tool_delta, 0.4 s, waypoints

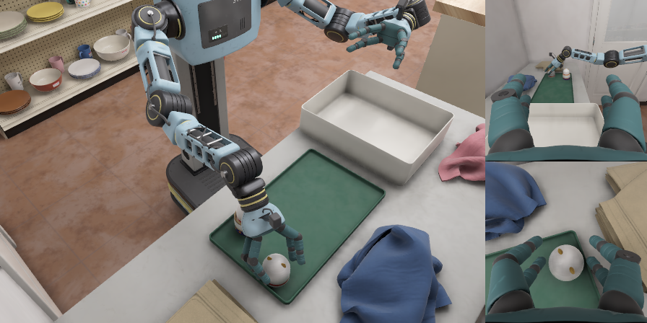R 57 731 396, 34 72 -61, -87 0 -49, 67, tips 19 -42 131, 19 41 131, -19 41 131, -19 -41 131. L 325 535 896, -68 7 -73, -73 3 68, 112, tips 19 66 131, 19 -66 131, -19 -66 131, -19 66 131. Camera 1589, -2 72 69, 100 2 0

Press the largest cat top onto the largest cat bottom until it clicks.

R493500508500500500500t500500500i500500500m500500500r500500500 L500500500500500500500
